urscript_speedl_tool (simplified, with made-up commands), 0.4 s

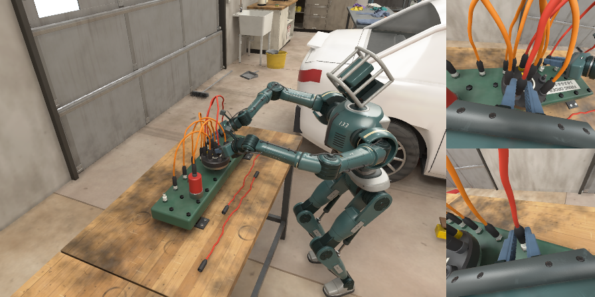R -88 829 1432, -86 50 -9, -10 1 99, 18. L -32 763 1221, -61 50 61, 70 -1 71, 18. Base. Camera 990, -1 53 85, 100 2 0

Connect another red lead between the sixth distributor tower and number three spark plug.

right: speedl(in_tool([-0.050, 0.000, 0.029, 0.00, 0.00, 0.00]), a=5)
right: rq_move(255)
left: speedl(in_tool([-0.051, -0.001, 0.030, 0.00, 0.00, 0.00]), a=5)
left: rq_move(255)
set_base([0.000, 0.000, 0.000])
